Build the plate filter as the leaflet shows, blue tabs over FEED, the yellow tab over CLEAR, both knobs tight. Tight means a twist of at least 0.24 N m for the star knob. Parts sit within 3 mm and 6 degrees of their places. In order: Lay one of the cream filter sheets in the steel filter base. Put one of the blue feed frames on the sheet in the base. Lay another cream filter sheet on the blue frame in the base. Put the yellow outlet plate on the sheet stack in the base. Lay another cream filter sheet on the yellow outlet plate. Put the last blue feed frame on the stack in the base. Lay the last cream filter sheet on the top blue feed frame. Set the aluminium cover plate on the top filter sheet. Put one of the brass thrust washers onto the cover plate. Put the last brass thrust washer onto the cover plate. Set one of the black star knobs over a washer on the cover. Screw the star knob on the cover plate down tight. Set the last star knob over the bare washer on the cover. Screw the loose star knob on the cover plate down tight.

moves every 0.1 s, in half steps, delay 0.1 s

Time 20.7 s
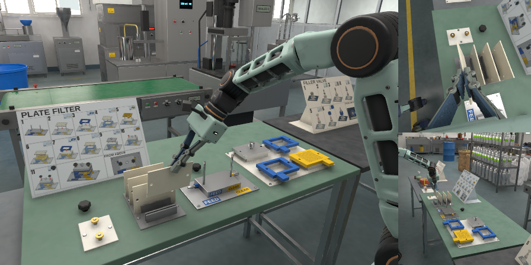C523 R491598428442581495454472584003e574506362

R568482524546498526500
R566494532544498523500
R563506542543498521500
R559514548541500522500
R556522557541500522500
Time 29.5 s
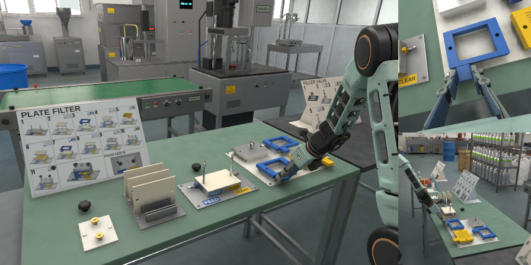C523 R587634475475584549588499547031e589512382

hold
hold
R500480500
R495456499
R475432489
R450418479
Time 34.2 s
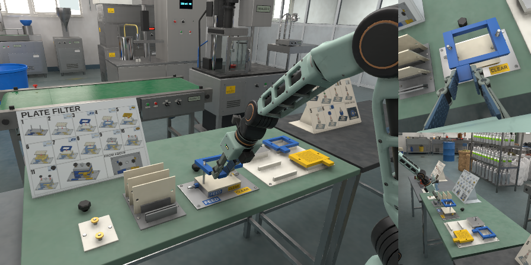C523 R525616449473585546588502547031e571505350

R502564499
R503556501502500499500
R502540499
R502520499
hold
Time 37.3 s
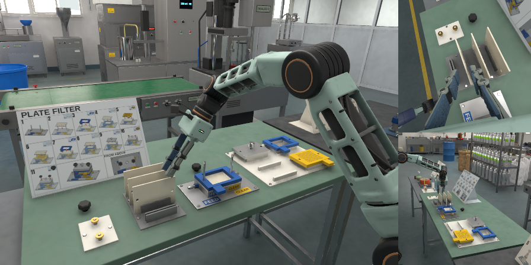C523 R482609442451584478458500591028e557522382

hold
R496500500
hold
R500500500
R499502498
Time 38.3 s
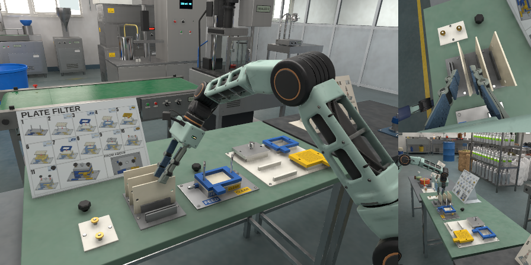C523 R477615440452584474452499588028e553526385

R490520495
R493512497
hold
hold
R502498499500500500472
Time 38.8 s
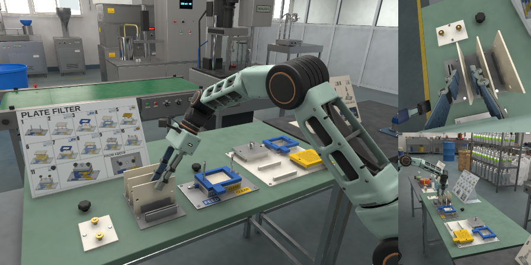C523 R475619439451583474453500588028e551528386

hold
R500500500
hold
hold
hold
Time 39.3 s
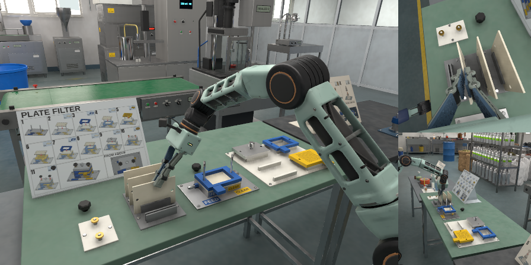C523 R475619439451583474453500588003e551528386

hold
hold
R500480500
R502456499
R512428500510498505500
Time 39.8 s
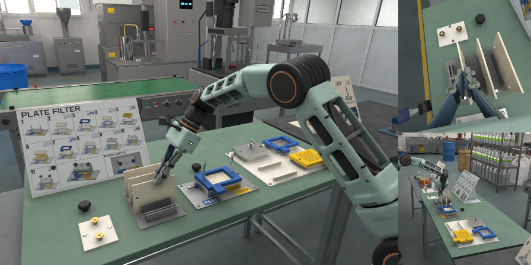C523 R475616439451583474453500588003e552528386

R523418503521498511500
R542430507535500519500
R557456510545500524500
R566470512550500528500
R567476514549498527500
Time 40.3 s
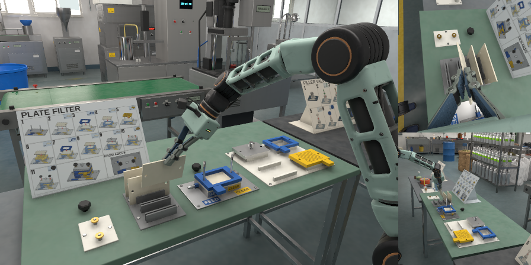C523 R485599440438578498455466582003e566512372

R567486518547498523500
R566494521544498523500
R568504524542500524500
R571512529541500522500
R576518536543500521500
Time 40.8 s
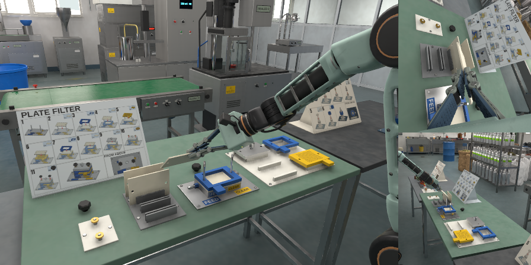C523 R504597445422556527468426559003e584504361

R583526545545498524500e490520560
R589532551546500526500
R587534551542502524500
R572528543535502519500
R547520528523500512500
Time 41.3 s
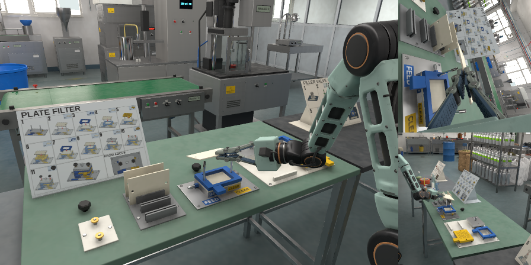C523 R527605457413524544486404525003e583511379

R528514516516500507500
R510506505
hold
hold
R500500500
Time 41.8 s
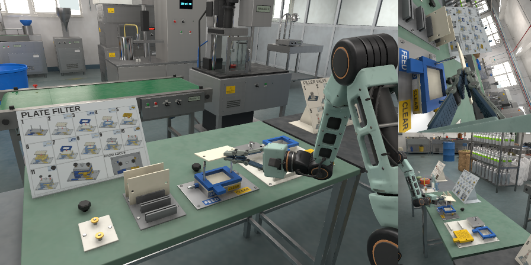C523 R532607460412515546490402515003e583517390

R500504500
R503514501499500503500
R504522502500500504500
R502522503
R500518500
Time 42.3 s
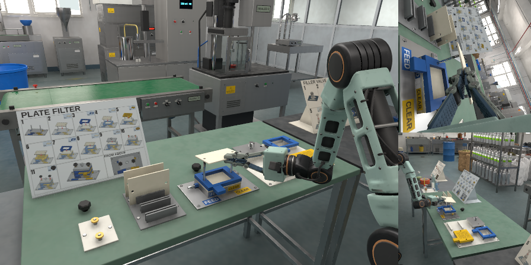C523 R533611460412514546492401515003e583520393

R500516500
R500512500
R500506500
R500502500
hold
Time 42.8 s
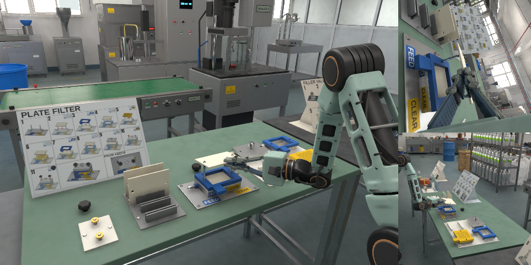C523 R533614460412514546492401515003e582522397

hold
R500516500496498498500
R500532500492498495500
R499544503493500497500
R498552501495500496500
R498542501
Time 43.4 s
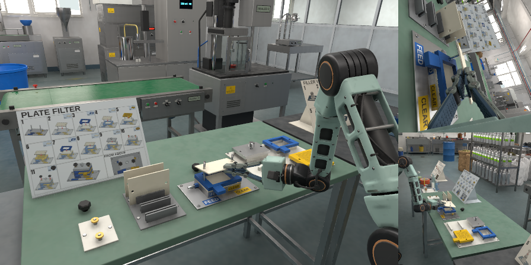C523 R533621460412517544490402519003e581525400

R500528500
R500514500
hold
hold
R500500500498500501510
R500500500498500501507
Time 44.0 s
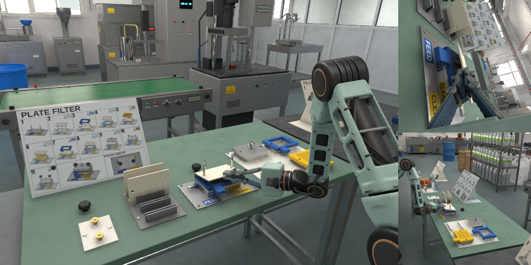C523 R533626460412519544489402519003e581530404

R500500500500500500500
hold
hold
hold
R508500486
R515500470
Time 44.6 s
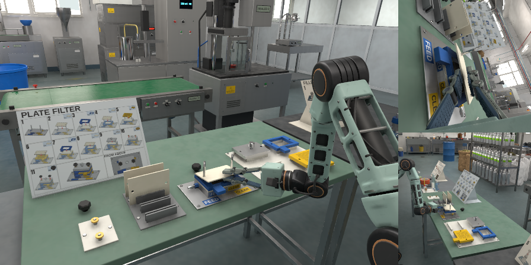C523 R533626460412519544489403520013e581530404

R524498462500502500500
R533498466497504502500
R560498494483514506500
R588496526470526509537
R605496542462534511500
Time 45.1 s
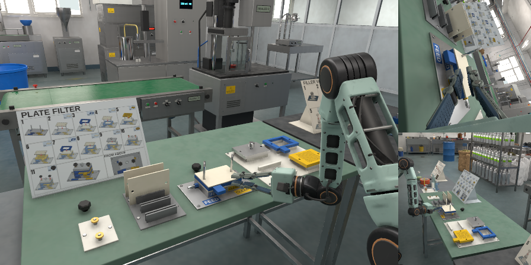C523 R542626453415520548492404526013e585527402

R608496547459538513500
R610496551459538513500e528476476
R613496551459538513500
R610498551461538512500
R612498549458540511500
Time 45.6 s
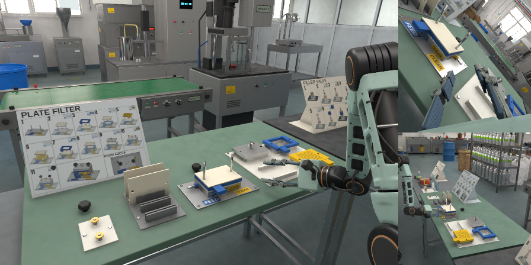C523 R572625466431532565518421558050e594521397

R611496548458538511500
R612494549459538513500
R612496549459540513500
R611498548458540511500
R611496548458540511500
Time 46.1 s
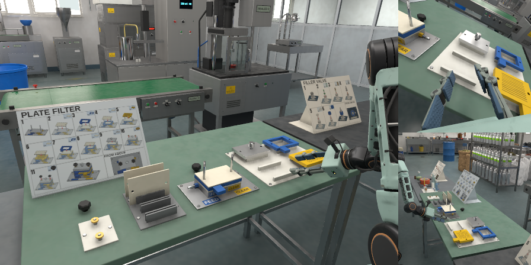C523 R603624479450552570550451572050e600517392

R609496549460540510500e503516521
R609496549461540512500e503526536
R608498547461538512500e508538544
R600498542462536511500
R583498537468532510500
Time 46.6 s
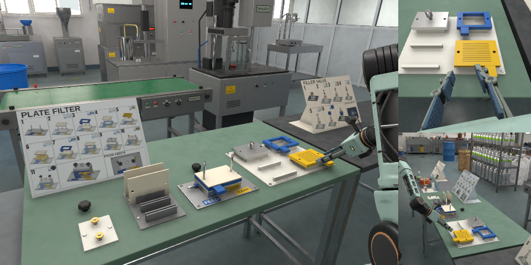C523 R633623492467573560578485561050e603523399

R559498528478524506500
R535500516489514504500
R516498507497508502500
hold
R500498500500500500500
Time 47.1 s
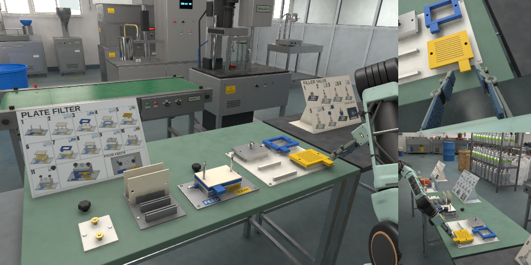C523 R648623498473582551588500547050e606532407

R500500500
hold
R499502503
R495514510
R490530518
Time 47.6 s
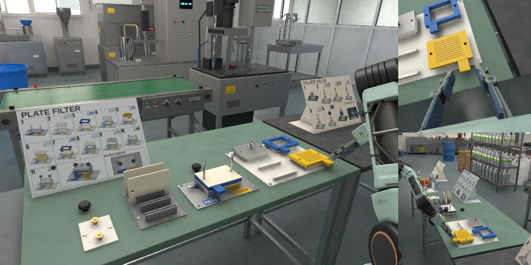C523 R648623498473582551588500547050e607532407

R486542523501500497500
R487544524501498497500
R487538522
R491528517
R495514508
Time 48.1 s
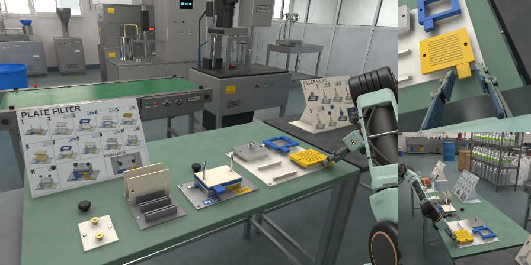C523 R645633504473582550588499548050e606538412

hold
hold
R500500500500500500460
R500500500500500500460
R500500500500500500460
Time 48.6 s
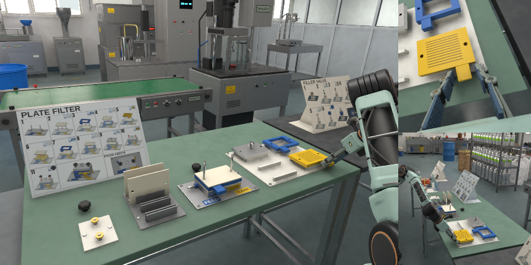C523 R644634505473582551588499548049e607539413

R500498500500500500460
hold
hold
R500500500
hold
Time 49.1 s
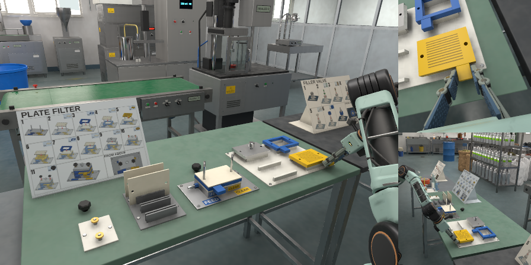C523 R644634505473582551588499548031e606539413

hold
R497478499
R492456498
R466438486
R439438469e449444458
R414446458
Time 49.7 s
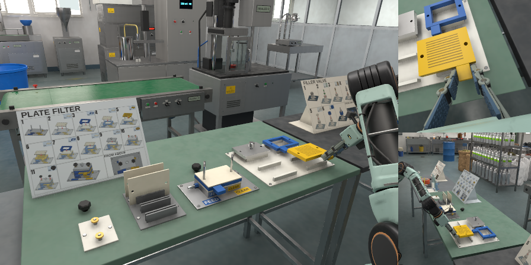C523 R639625503474582551588499548031e603534409

R399460453497500502500
R396468451
R395466449
R397466450498498504500
R395466449
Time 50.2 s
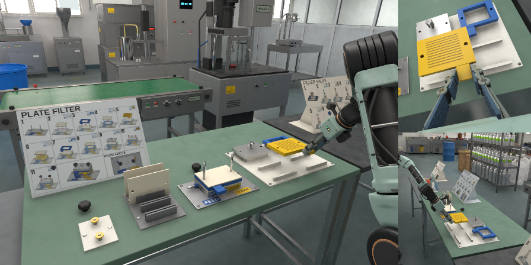C523 R611614490474582550588500547031e588517391

R397468450497498502500
R395468449
R395472449
R397478450497500502500
R395482449
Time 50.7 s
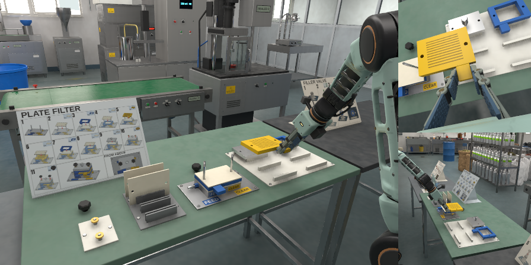C523 R583606476473583549588501547031e583507369

R392488448
R394492447499498503500
R397496450498498504500
R405500455
R418504461
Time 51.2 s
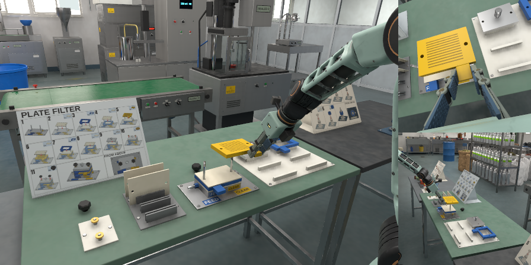C523 R554604463472584547588502547031e585503354

R440502471
R465500481498500504500
R485500490
hold
R500498500
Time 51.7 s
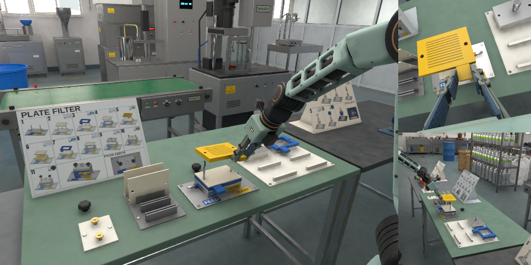C523 R542604458471584546588504547031e584502352

hold
hold
hold
R499512498503500501500
R501522497
R501524497502502499500
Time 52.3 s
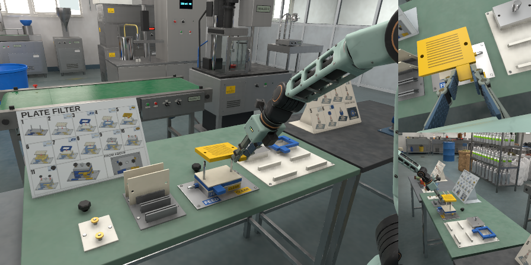C523 R542605458471584547588504547031e584502352

R502520499
R500518500
R500514500
Re488502500
hold
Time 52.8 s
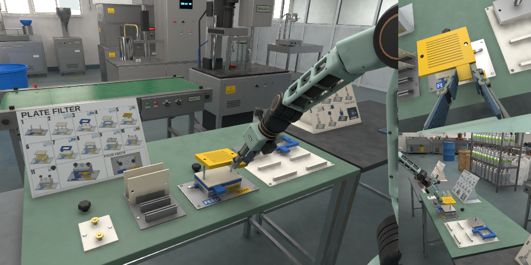C523 R542611457472583547588503547031e581503354

hold
R501500502
hold
hold
R501506502
